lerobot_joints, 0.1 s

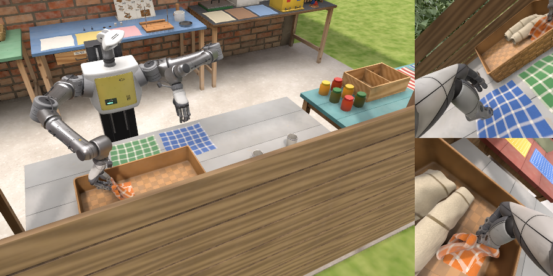R joints 99 46 -104 61 -75 83 -59, 725 -195 82, 0 41 -91, 0 -91 -41, 0, tips 17 39 135, 26 51 135, 9 53 136, -11 51 131. L joints 86 90 -64 130 -100 75 -116, 485 259 193, 0 0 -100, -100 -1 0, 49, tips 13 -18 134, 25 -83 136, 6 -84 135, -11 -84 131. Torso joints 566. Base. Camera 1845 -213 1188, -71 33 -62, 42 91 0
{"right_j1.pos": 98.9, "right_j2.pos": 46.0, "right_j3.pos": -103.8, "right_j4.pos": 61.4, "right_j5.pos": -74.7, "right_j6.pos": 82.8, "right_j7.pos": -58.9, "right_grip.pos": 0, "right_thumb_x.pos": 16.6, "right_thumb_y.pos": 39.5, "right_thumb_z.pos": 135.5, "right_index_x.pos": 25.8, "right_index_y.pos": 51.5, "right_index_z.pos": 134.9, "right_middle_x.pos": 9.0, "right_middle_y.pos": 53.5, "right_middle_z.pos": 136.3, "right_ring_x.pos": -10.9, "right_ring_y.pos": 51.3, "right_ring_z.pos": 131.4, "left_j1.pos": 86.4, "left_j2.pos": 90.3, "left_j3.pos": -63.8, "left_j4.pos": 130.0, "left_j5.pos": -100.1, "left_j6.pos": 75.4, "left_j7.pos": -115.6, "left_grip.pos": 47, "left_thumb_x.pos": 13.3, "left_thumb_y.pos": -18.3, "left_thumb_z.pos": 134.4, "left_index_x.pos": 24.7, "left_index_y.pos": -83.5, "left_index_z.pos": 135.6, "left_middle_x.pos": 6.3, "left_middle_y.pos": -83.8, "left_middle_z.pos": 135.1, "left_ring_x.pos": -11.4, "left_ring_y.pos": -83.9, "left_ring_z.pos": 131.2, "t1.pos": 565.7, "forward.pos": 0.0, "left.pos": 0.0, "turn_left.pos": 0.0}

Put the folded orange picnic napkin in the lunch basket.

{"right_j1.pos": 97.8, "right_j2.pos": 46.4, "right_j3.pos": -104.2, "right_j4.pos": 61.3, "right_j5.pos": -75.4, "right_j6.pos": 82.3, "right_j7.pos": -59.6, "right_grip.pos": 1, "right_thumb_x.pos": 21.6, "right_thumb_y.pos": 79.5, "right_thumb_z.pos": 115.5, "right_index_x.pos": 18.9, "right_index_y.pos": 32.8, "right_index_z.pos": 125.3, "right_middle_x.pos": 5.6, "right_middle_y.pos": 41.3, "right_middle_z.pos": 129.9, "right_ring_x.pos": -11.0, "right_ring_y.pos": 52.0, "right_ring_z.pos": 131.4, "left_j1.pos": 86.4, "left_j2.pos": 90.3, "left_j3.pos": -63.8, "left_j4.pos": 130.0, "left_j5.pos": -100.1, "left_j6.pos": 75.4, "left_j7.pos": -115.6, "left_grip.pos": 47, "left_thumb_x.pos": 13.4, "left_thumb_y.pos": -18.6, "left_thumb_z.pos": 134.4, "left_index_x.pos": 24.7, "left_index_y.pos": -82.8, "left_index_z.pos": 135.6, "left_middle_x.pos": 6.3, "left_middle_y.pos": -83.1, "left_middle_z.pos": 135.0, "left_ring_x.pos": -11.4, "left_ring_y.pos": -83.2, "left_ring_z.pos": 131.2, "t1.pos": 565.7, "forward.pos": 0.0, "left.pos": 0.0, "turn_left.pos": 0.0}
